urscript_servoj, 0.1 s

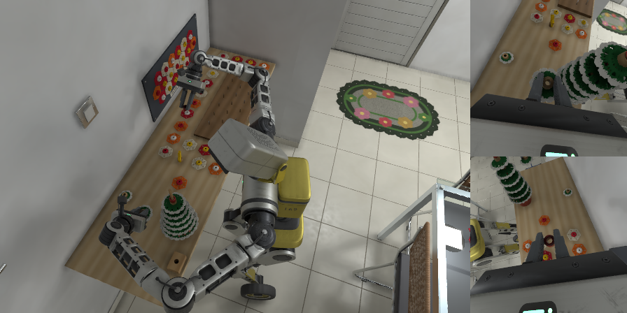R joints 124 90 -99 102 -48 86 -50, 379 -340 313, 24 66 -71, 94 -34 0, 20. L joints 103 46 -103 86 141 -68 108, 478 110 212, -12 -69 -71, -98 18 -1, 21. Torso joints 356. Base. Camera 130 576 1288, 1 -57 -82, -100 -7 3
servoj([2.1722, 1.5642, -1.7326, 1.7780, -0.8389, 1.5093, -0.8667]) # right
rq_move(208) # right
servoj([1.7928, 0.7953, -1.8010, 1.5005, 2.4622, -1.1787, 1.8923]) # left
rq_move(206) # left
set_torso([0.356])
set_base([0.000, 0.000, 0.0000])

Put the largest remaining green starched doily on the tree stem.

rq_move(214) # right
servoj([1.8829, 0.8128, -1.7474, 1.5427, 2.4881, -1.2577, 1.9900]) # left
rq_move(207) # left
set_base([0.000, 0.000, -0.0002])
